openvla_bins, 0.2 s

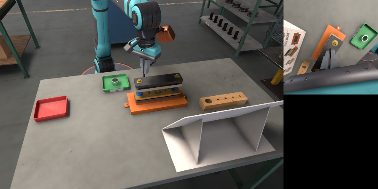R 13 -102 775, -1 73 69, -83 -39 40, 5. Camera 668, 1 -73 -69

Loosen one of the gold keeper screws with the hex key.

124 134 135 128 138 137 0
